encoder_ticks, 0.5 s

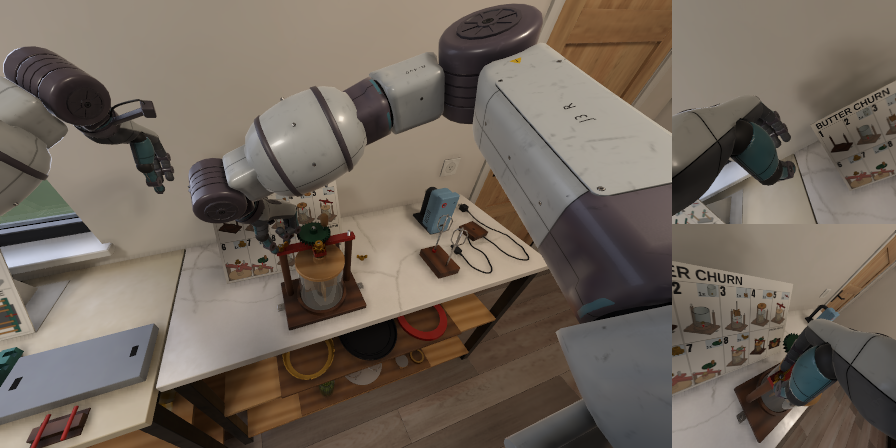R joints 120 21 -115 112 78 -97 145, 610 -28 240, 0 0 -100, 56 -83 0, 9, tips 22 37 153, 23 79 154, 9 54 93. L joints 88 46 -58 101 56 -88 47, 774 225 380, 0 0 -100, -100 -3 0, 36, tips 21 -30 153, 34 -86 155, 9 -86 154. Torso joints 547. Base. Head -18 40. Camera 139 -26 677, 73 -24 -64, -31 -95 0
3413,2283,741,3327,2932,942,3703,9,22,37,153,23,79,154,9,54,93,3050,2573,1384,3192,2682,1042,2581,36,21,-30,153,34,-86,155,9,-86,154,547,0,0,2048,1845,2499

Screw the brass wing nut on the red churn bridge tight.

3437,2292,762,3343,2962,920,3703,0,22,45,151,24,72,153,9,54,85,3049,2574,1384,3194,2682,1042,2582,36,21,-31,153,34,-86,155,9,-86,154,547,0,0,2048,1847,2498
